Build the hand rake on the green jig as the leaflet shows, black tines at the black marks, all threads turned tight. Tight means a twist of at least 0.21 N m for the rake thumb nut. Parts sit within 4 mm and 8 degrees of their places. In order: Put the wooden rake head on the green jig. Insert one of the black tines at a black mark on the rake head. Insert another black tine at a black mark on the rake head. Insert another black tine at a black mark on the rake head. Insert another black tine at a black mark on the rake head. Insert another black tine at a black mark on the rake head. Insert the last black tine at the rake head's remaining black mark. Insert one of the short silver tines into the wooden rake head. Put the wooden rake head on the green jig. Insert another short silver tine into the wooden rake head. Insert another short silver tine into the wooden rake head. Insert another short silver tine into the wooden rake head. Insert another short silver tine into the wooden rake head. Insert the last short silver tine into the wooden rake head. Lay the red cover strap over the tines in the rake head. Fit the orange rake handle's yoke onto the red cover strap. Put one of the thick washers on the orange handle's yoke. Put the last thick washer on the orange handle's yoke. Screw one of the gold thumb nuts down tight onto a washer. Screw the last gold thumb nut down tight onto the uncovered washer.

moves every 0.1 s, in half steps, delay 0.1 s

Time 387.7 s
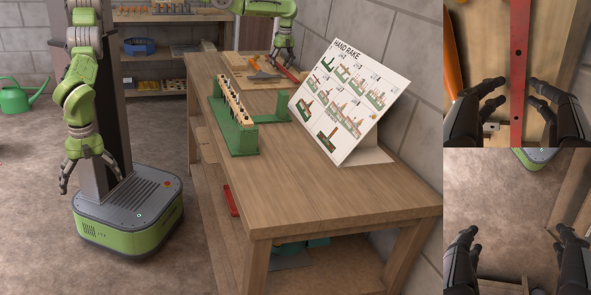C532 R417652442500600500590500543126t518426647i518574647m482574647r482426647e400580516 L576640657501600500597500526037t518526647i518473647m482473646r482526647e501563643

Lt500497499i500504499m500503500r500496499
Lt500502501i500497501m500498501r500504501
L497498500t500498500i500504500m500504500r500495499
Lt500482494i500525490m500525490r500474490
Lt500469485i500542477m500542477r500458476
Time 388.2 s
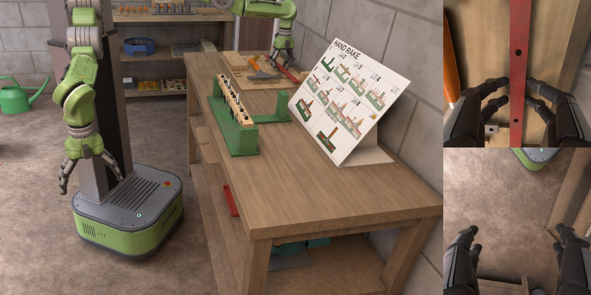C532 R417652442500600500590500543126t518426647i518574647m482574647r482426647e400580516 L576641657501600500597499526025t518521646i518480646m482479646r482520646e501563643

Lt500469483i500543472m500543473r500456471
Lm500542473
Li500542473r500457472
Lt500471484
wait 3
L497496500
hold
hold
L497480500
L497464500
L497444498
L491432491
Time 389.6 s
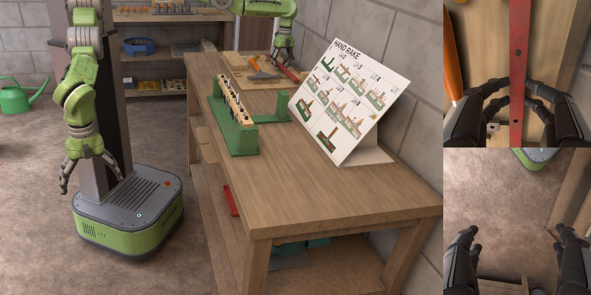C532 R417652442500600500590500543126t518426647i518574647m482574647r482426647e400580516 L576638657501600500597499526019t518517645i518482645m482482645r482517645e500563642

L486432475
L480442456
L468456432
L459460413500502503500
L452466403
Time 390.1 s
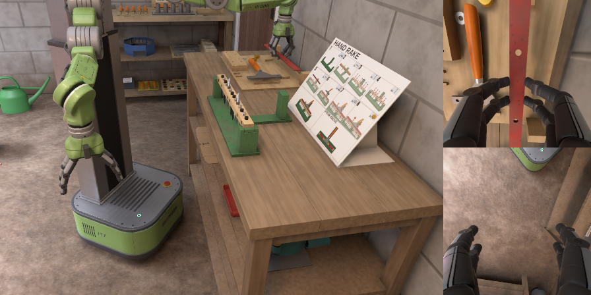C532 R417652442500600500590500543126t518426647i518574647m482574647r482426647e400580516 L572624648501600500597499526019t518517645i518482645m482482645r482517645e494563638

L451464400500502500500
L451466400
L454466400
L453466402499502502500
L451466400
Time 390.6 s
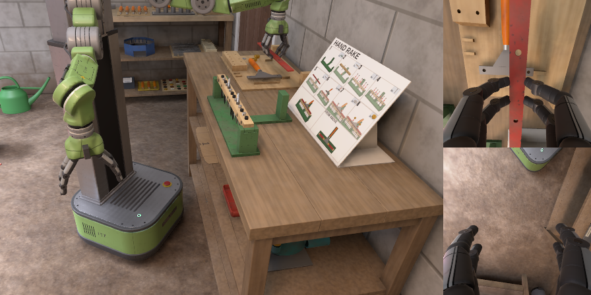C532 R417652442500600500590500543126t518426647i518574647m482574647r482426647e400580516 L560616623501600501597499525019t518517645i518482645m482482645r482517645e483565627

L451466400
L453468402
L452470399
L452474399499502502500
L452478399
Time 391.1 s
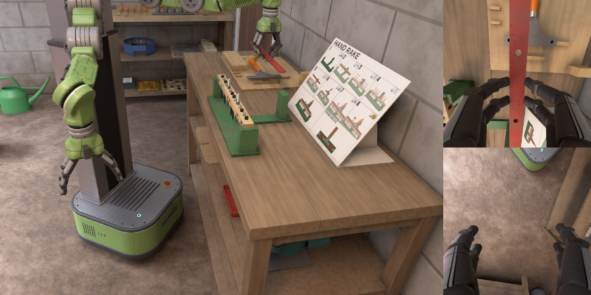C532 R417652442500600500590500543126t518426647i518574647m482574647r482426647e400580516 L548609598501600501597499524019t518517645i518482645m482482645r482517645e475562618

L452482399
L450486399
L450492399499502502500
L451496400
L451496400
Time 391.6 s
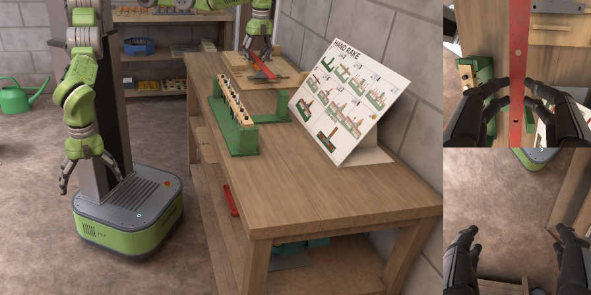C532 R417652442500600500590500543126t518426647i518574647m482574647r482426647e400580516 L536606571501600501597499523019t518517645i518482645m482482645r482517645e470558609

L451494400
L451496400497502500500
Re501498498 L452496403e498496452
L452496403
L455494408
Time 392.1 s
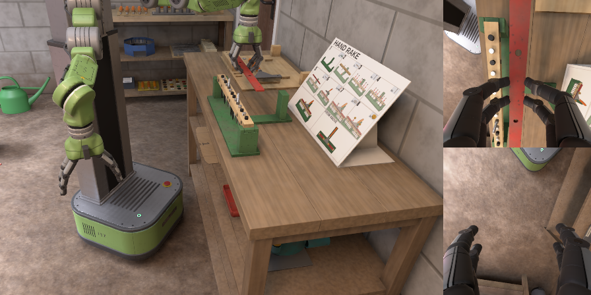C532 R417652442500600500590500543126t518426647i518574647m482574647r482426647e400580516 L524606545500600500598500522019t518517645i518482645m482482645r482517645e468556597

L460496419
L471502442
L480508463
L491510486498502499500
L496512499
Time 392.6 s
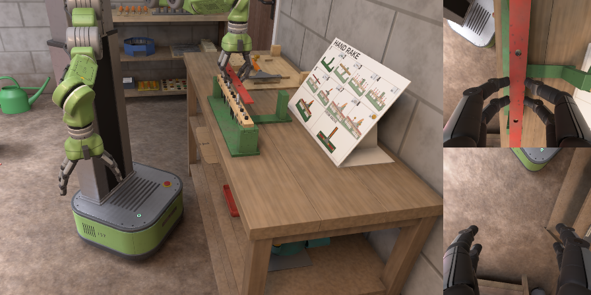C532 R417652441500600500590500543126t518426647i518574647m482574647r482426647e400580517 L515607526500600500598500522019t518517645i518482645m482482645r482517645e467554586

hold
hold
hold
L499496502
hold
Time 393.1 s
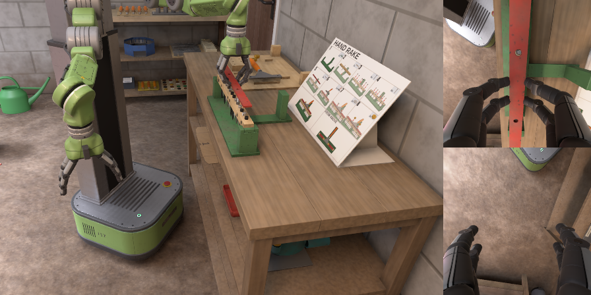C532 R417652442500600500590500543126t518426647i518574647m482574647r482426647e400580517 L514609525501600500598500521019t518517645i518482645m482482645r482517645e467555586

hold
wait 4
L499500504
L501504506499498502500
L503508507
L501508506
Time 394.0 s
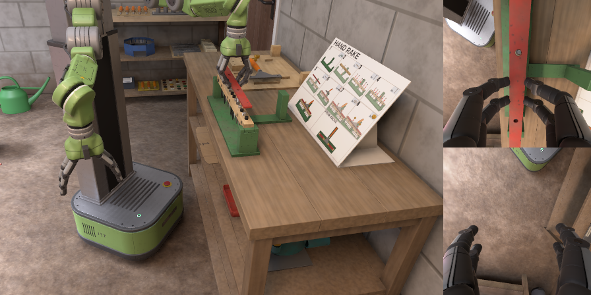C532 R417652442500600500590500543126t518426647i518574647m482574647r482426647e400580517 L515610525500600500598500521019t518517645i518482645m482482645r482517645e467555586

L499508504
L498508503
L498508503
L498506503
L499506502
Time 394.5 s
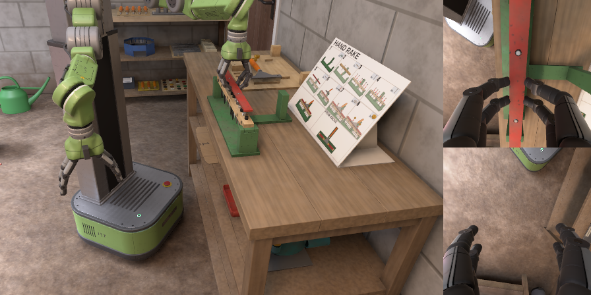C532 R417652442500600500590500543126t518426647i518574647m482574647r482426647e400580517 L515613526500600500598500522019t518517645i518482645m482482645r482517645e467557587

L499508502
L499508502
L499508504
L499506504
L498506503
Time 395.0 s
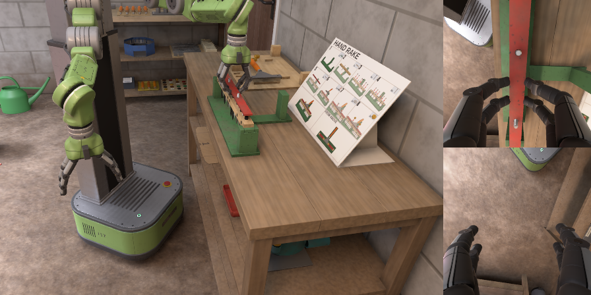C532 R417652442500600500590500543126t518426647i518574647m482574647r482426647e400580517 L515616526500600500598500522019t518517645i518482645m482482645r482517645e467558587

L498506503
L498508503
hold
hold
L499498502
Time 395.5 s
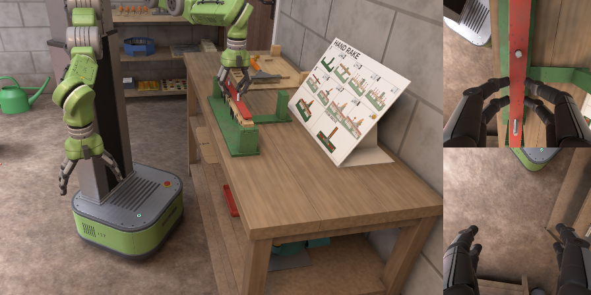C532 R417652442500600500590500543126t518426647i518574647m482574647r482426647e400580517 L515619526500600500598500522019t518517645i518482645m482482645r482517645e467560587

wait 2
L498500503t500477488i500536479m500535480r500464479
Lt500491496i500515494m500515494r500485494
Lt500501500i500500501m500500501r500500501
Lt500501500i500499500m500499500r500501500
Lt500501500i500498500m500498500r500501500
Lt500501499i500498499m500498499r500501499
Lt500502500
Lr500501500
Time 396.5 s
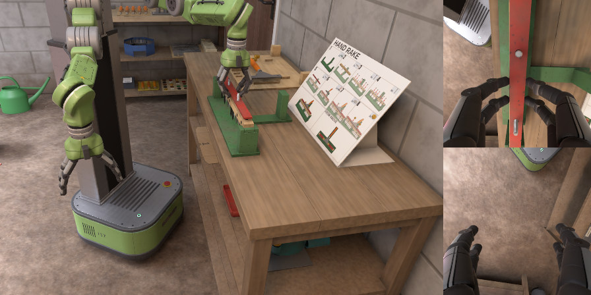C532 R417652442500600500590500543126t518426647i518574647m482574647r482426647e400580516 L515619526500600499598500522025t518520645i518480645m482479645r482520646e467560587

L500496503500498500500i500499500m500499500
L500478503500486500500t500499500
L499458504500474500500t500502500i500497501m500497501r500504500
L501448516500464500500t500507501i500492501m500492501r500508501
L505452531500460500500t500508501i500492501r500509501
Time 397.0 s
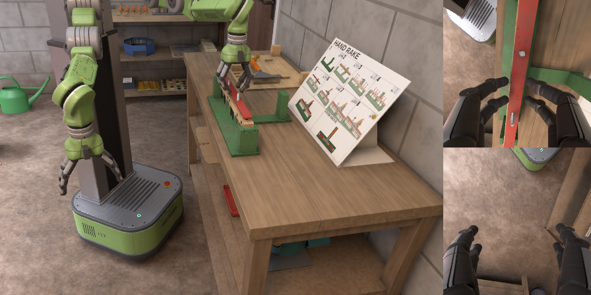C532 R417652442500600500590500543126t518426647i518574647m482574647r482426647e400580516 L515614526500600499594500534029t518522645i518477645m482477645r482523646e467557587

L513468554500452500500t500507501i500493501m500494501
L521484577500444500500
L527494596500436500500
L527498606499430502500m500499500e493508557
Re501498498 L529500610500426503500e493522554
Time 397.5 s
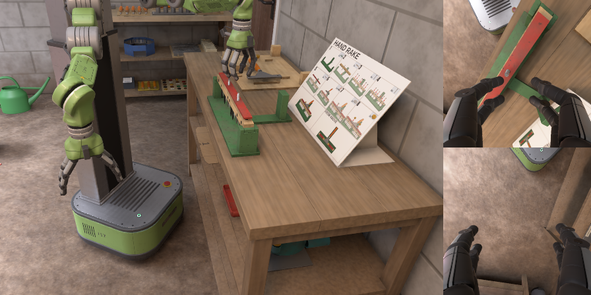C532 R417652442500600500590500543126t518426647i518574647m482574647r482426647e400580516 L520608544500600499567500574045t518531646i518470646m482470646r482530646e465554596

L529500610502424501500
L529498610502424501500
L528500612502424501500
L528504612503426500500
L529508613503424500500
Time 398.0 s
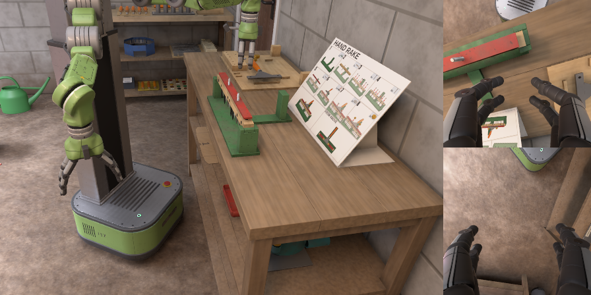C532 R417652442500600500590500543126t518426647i518574647m482574647r482426647e400579516 L528608572500600499505501600045t518531646i518469647m482469646r482530646e463557611

L531512611502424501500
L530518608500424500500
L529522607501426498500
L527526606503426500500
L527528606502426501500
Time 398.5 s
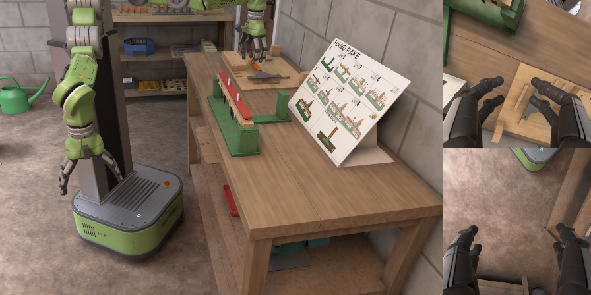C532 R417652442500600500590500543126t518426647i518574647m482574647r482426647e400579516 L536612600500600499441501581045t518531646i518469647m482469646r482530646e462560621

L527528606500426500500
L527528606501426498500
L527530606501424498500
L528530604501424498500
L529528603501426498500
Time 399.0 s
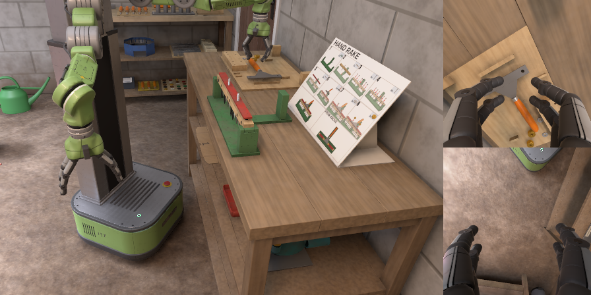C532 R417652442500600500590500543126t518426647i518574647m482574647r482426647e400579516 L543620627500600499403500525045t518531646i518469647m482469646r482530646e465560628

L525526592501436498500
L519526576501446498500
L511530550503466500500
L506532526501484498500
L501530508
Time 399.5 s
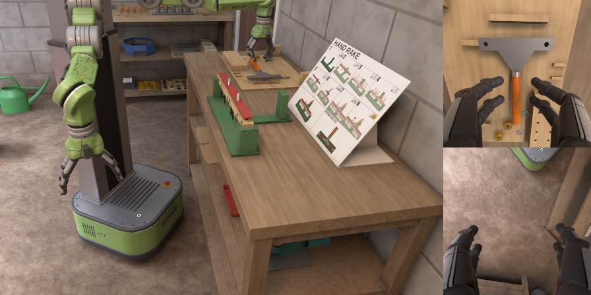C532 R417652442500600500590500543126t518426647i518574647m482574647r482426647e400579516 L548628646500600500402500478045t518531646i518469647m482469646r482530646e472561635

L502522501
L500510500
hold
L497498500500500500500
hold
L498500499
L499512502
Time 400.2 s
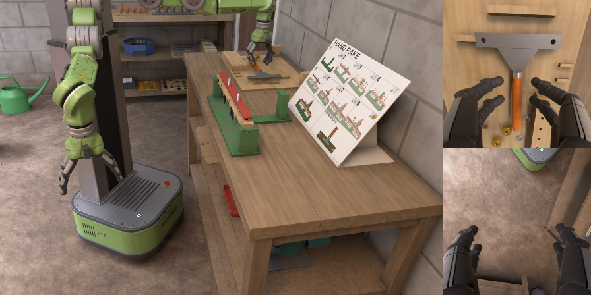C532 R417652442500600500590500543126t518426647i518574647m482574647r482426647e400579516 L549632647500600500403500478045t518531646i518469647m482469646r482530646e472563636

L499524502t500499500i500502500m500502500r500498500
L499530502t500496500i500505500m500504500r500495500
L499530502
L499526502t500496500i500504500m500504500
L496520502t500493498i500511497m500511497r500489497
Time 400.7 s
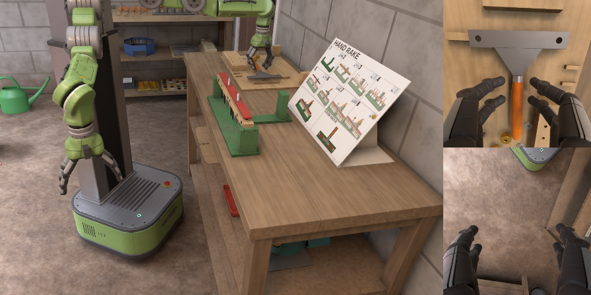C532 R417652442500600500590500543126t518426647i518574647m482574647r482426647e400579516 L549638647500600500403500478039t518528646i518473646m482472646r482527646e473565636

L497512500t500499500i500501500m500501500r500499500
Lt500494499i500509498m500508498r500491498
Lt500502502i500496502m500496502r500504502
Lt500500501i500500501m500499501r500500501
Lt500496501i500503501m500503501r500503501
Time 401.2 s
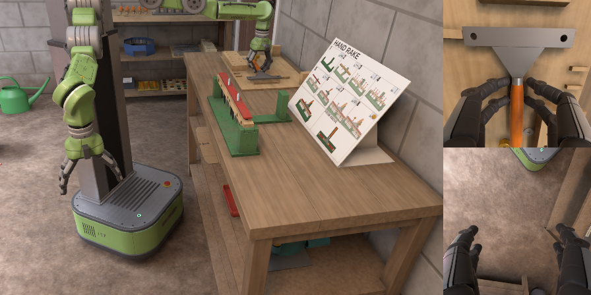C532 R417652442500600500590500543126t518426647i518574647m482574647r482426647e400579516 L549641647500600500403500478026t518522646i518480645m482479645r482520645e473567636

Lt500489500i500510500m500511500
Lt500493498i500510497m500510497r500489497
Lt500483492i500526488m500526488r500470488
Lt500472483i500538475m500539475r500456475
Lt500469481i500541471m500544470r500453470
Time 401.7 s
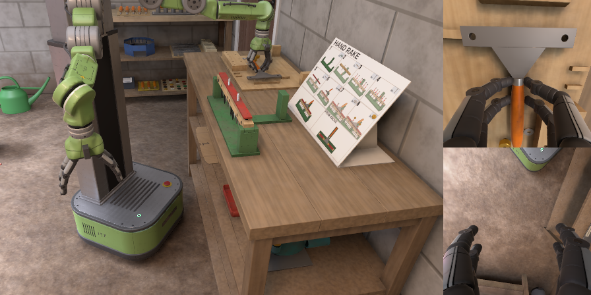C532 R417652442500600500590500543126t518426647i518574647m482574647r482426647e400579516 L549641647500600500403500478014t518516646i518486645m482483646r482519646e473567636

Lr500455470
hold
hold
Lt500472483
hold
hold
L502498501
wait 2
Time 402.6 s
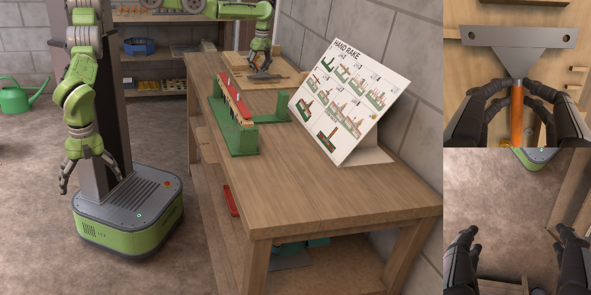C532 R417652442500600500590500543126t518426647i518574647m482574647r482426647e400579516 L549641647500600500403500478012t518514644i518487645m482483645r482517645e473567636

hold
L497484500
L497466500
L498444496
L497432488
L495432466502510501500
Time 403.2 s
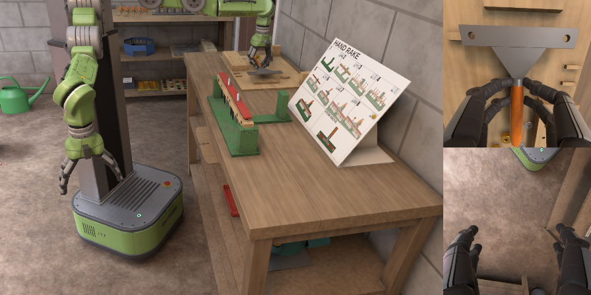C532 R417652442500600500590500543126t518426647i518574647m482574647r482426647e400579516 L549635647500600500403500478012t518514644i518487645m482483645r482517645e473564636

Re500498500 L491444444502522501500e492494480
L489456423499532502500e490502473
Re501496498 L489460410499538502500e491510471
Re501494498 L488460405500540500500e493506468
L487464402500540500500
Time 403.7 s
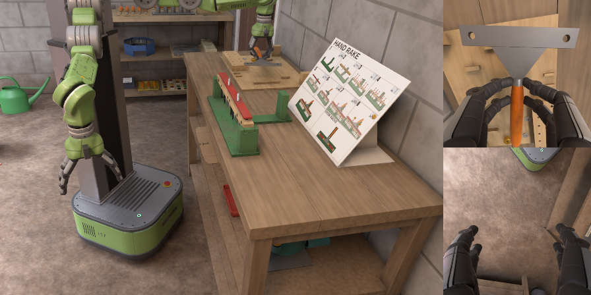C532 R417652442500600500590500543126t518426647i518574647m482574647r482426647e400579516 L547622631500600500400500498012t518514644i518487645m482483645r482517645e470562630

L487462402499540502500
L487462402499540502500t500472484i500540472m500544469r500455469
L487464402500540500500
L487466402500540500500
L487468402499540502500
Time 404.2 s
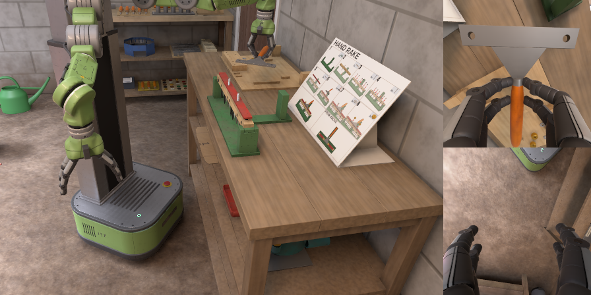C532 R417652442500600500590500543126t518426647i518574647m482574647r482426647e400578516 L544613606500600500406500533012t518514644i518487645m482483645r482517645e469560622

L487470402499540502500
L486476401499540502500
L487482402498540499500
L487488399498540499500
L487492399498540499500
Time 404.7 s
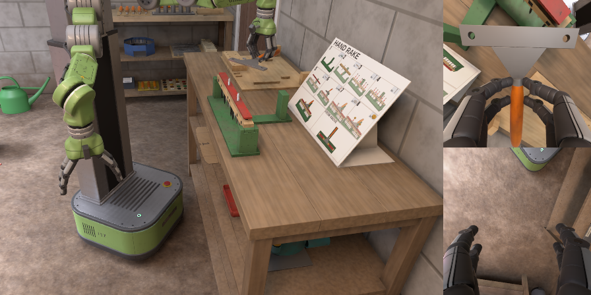C532 R417652442500600500590500543126t518426647i518574647m482574647r482426647e400578516 L541606580500600501424499565012t518514644i518487645m482483645r482517645e472556612

L487496399500540500500
L487498399500540500500
L488496397497540500500
L487496399497538500500
L487496402498538499500
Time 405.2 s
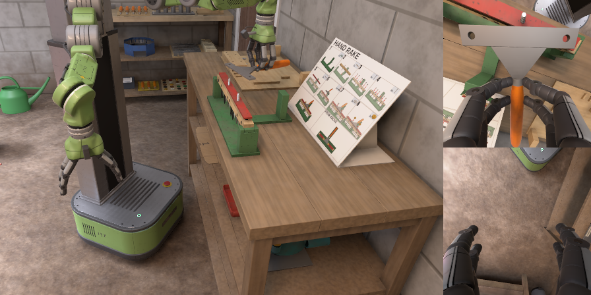C532 R417652442500600500590500543126t518426647i518574647m482574647r482426647e400578516 L538606553499600501452499588012t518514644i518487645m482483645r482517645e477553598

L487498409498536499500
L490502429498528499500
L494506454498518499500
L497512480
L498514496
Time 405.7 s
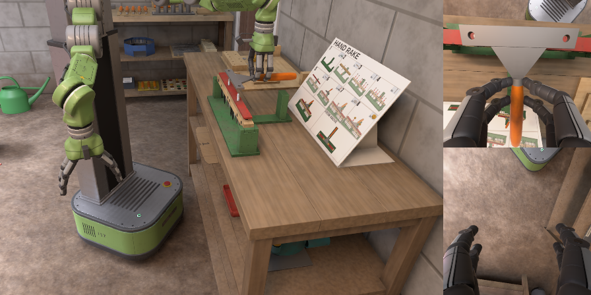C532 R417652441500600500590500543126t518426647i518574647m482574647r482426647e400578516 L536607531499600501477499597012t518514644i518487645m482483645r482517645e480549584

L499510504498500499500
hold
Lt500473485i500540473r500455468
hold
hold
hold
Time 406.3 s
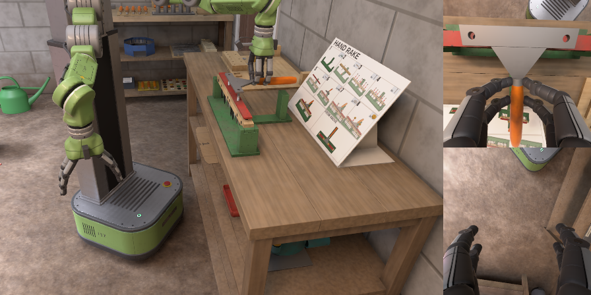C532 R417652442500600500590500543126t518426647i518574647m482574647r482426647e400578516 L536609530500600500478500598012t518514644i518487645m482483645r482517645e480550584

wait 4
L498496503
hold
hold
hold
L499500504
L499502502498500499500
L500506500
L500506500500502497500
L499506502
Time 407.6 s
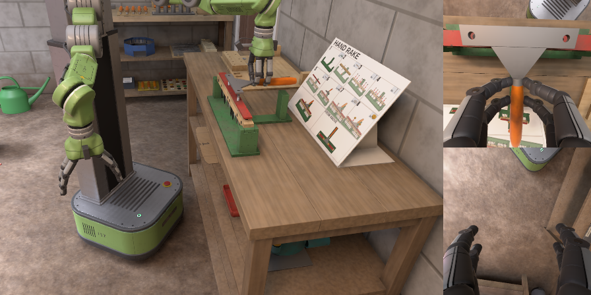C532 R417652442500600500590500543126t518426647i518574647m482574647r482426647e400578516 L536610530500600500478500598012t518514644i518487645m482483645r482517645e480551584

L498508503
L498508503
L499508504m500544468r500454467
L499506504
L498506503
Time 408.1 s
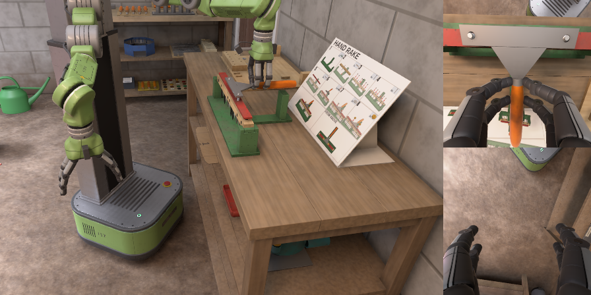C532 R417652442500600500590500543126t518426647i518574647m482574647r482426647e400578516 L536613530501600500479500598012t518514644i518487645m482483645r482517645e480553584

L498508503
L498508503
L498508503
L498508503
L499506504
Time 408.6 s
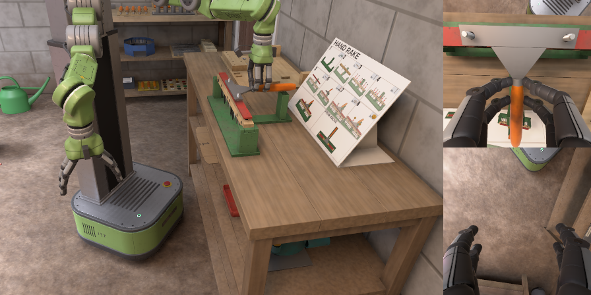C532 R417652442500600500590500543126t518426647i518574647m482574647r482426647e400578516 L536616530501600500479500598012t518514644i518487645m482483645r482517645e480554584

Lt500474486r500454466
hold
L499498502
hold
hold
L498500503500500500500t500479490i500533482m500539476r500460474
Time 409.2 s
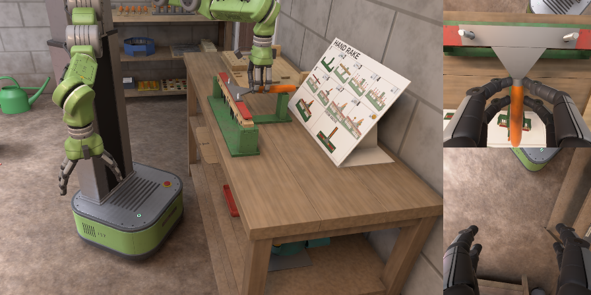C532 R417652442500600500590500543126t518426647i518574647m482574647r482426647e400578516 L536617530501600500479500598012t518514644i518487645m482483645r482517645e480554584

Lt500492499i500518494m500525490r500474489
Lt500522508i500489505m500489506r500510506
Lt500544506i500450505m500459506r500541505
Lt500551502i500447503m500446501r500552501
Lt500536496i500455498m500457497r500540498
Lt500520495i500476494m500474494r500525495
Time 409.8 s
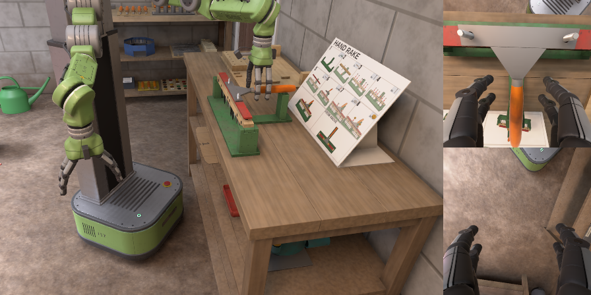C532 R417652442500600500590500543126t518426647i518574647m482574647r482426647e400578516 L536617530500600500479500598101t518560651i518443652m482443652r482557651e480554584

Lt500510496i500488496m500489496
Lt500506498r500507498
Lt500504499
hold
L500488503t500499500
